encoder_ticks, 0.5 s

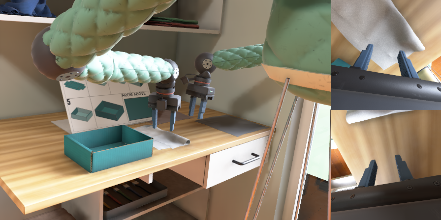R joints 36 63 -62 110 66 -71 -39, 630 -380 885, 2 12 -99, 99 -14 1, 41. L joints 59 9 -91 88 57 -78 15, 657 -214 861, 3 -7 -100, -91 -40 0, 55. Torso joints 884. Base. Camera -83 670 1221, 62 -74 -25, -75 -65 7
2454,2769,1348,3297,2793,1235,1601,41,2715,2148,1011,3044,2700,1156,2219,55,884,0,0,2048

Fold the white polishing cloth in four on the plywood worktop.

2454,2769,1348,3297,2793,1235,1600,41,2681,2156,1030,3087,2625,1129,2472,46,885,0,0,2048
